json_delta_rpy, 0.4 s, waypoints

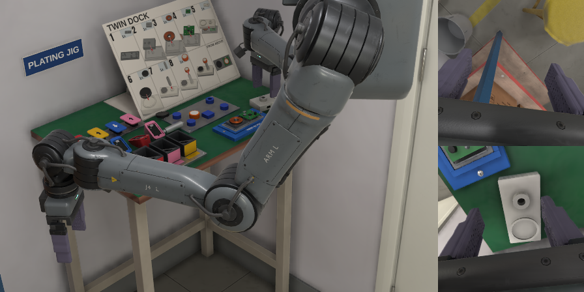R 176 -690 888, 1 0 -100, 63 -78 0, 74. L 540 103 919, 0 0 -100, 0 100 0, 94. Base. Camera 111 1174 1783, 10 -86 -51, -99 -10 -3

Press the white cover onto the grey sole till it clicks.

{"right": {"position": {"x": -14.0, "y": -28.3, "z": -6.2}, "rotation": {"roll": 0.2, "pitch": 0.4, "yaw": -2.4}}, "left": {"position": {"x": 0.1, "y": 0.2, "z": 0.0}}, "base": {"forward": -0.2, "left": -0.1, "turn_left": 0.0}}
